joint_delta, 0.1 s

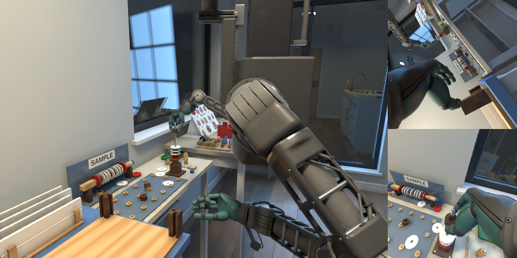R joints -26 47 52 107 78 -78 7, 393 -569 247, 11 40 -91, 96 -27 0, 16, tips 15 24 124, 15 65 125, 7 45 62, -10 43 56. L joints -44 35 -57 125 -126 -45 21, 188 42 129, 97 23 -2, -23 97 -1, 45, tips 15 -17 124, 24 -77 126, 7 -77 125, -10 -40 66. Torso joints 372. Base. Camera 90 781 557, 14 -97 -22, -99 -15 0

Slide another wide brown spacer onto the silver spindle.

R497468467484480538465485t501517496i502485495m500500500r500500500 L500500500500500500500499t500500500i500500500m500500500r500500500
